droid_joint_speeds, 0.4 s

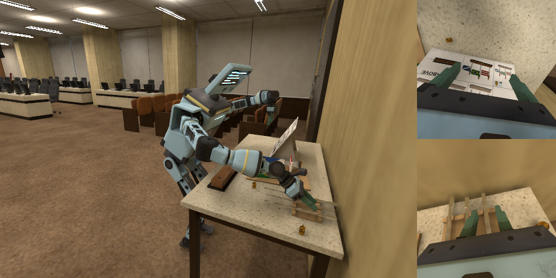R joints 107 48 -90 68 -128 29 41, 769 -404 68, 81 1 -58, 2 -100 0, 38. L joints 132 66 -83 110 101 -106 45, 454 356 230, 1 0 -100, 1 100 0, 110. Torso joints 379. Base. Camera 668 -1225 568, -41 86 -31, 90 43 2

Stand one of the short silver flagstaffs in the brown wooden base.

[-0.12, -0.04, 0.03, -0.01, -0.15, -0.05, 0.11, 0.72, 0.00, 0.00, 0.00, 0.00, 0.00, 0.00, 0.00, 0.00, 0.000, 0.000, 0.000, 0.000]
